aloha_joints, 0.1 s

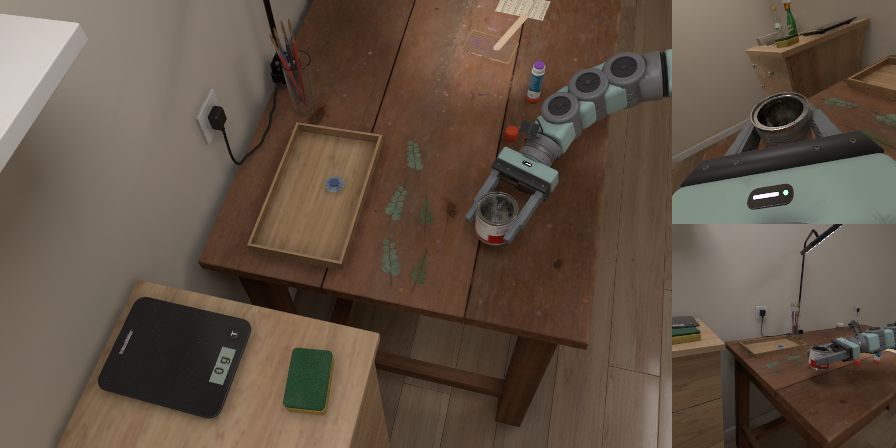R joints -11 -3 16 21 115 -19 82, 499 197 856, 37 89 -26, 92 -40 -4, 70. Torso joints 470. Camera 482 854 1898, 24 -48 -84, -95 -28 -11
[-0.190, -0.058, 0.276, 0.358, 2.007, -0.338, 1.430, 0.64, 0.470]

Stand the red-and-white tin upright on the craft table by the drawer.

[-0.185, -0.070, 0.267, 0.357, 1.973, -0.358, 1.343, 0.53, 0.470]
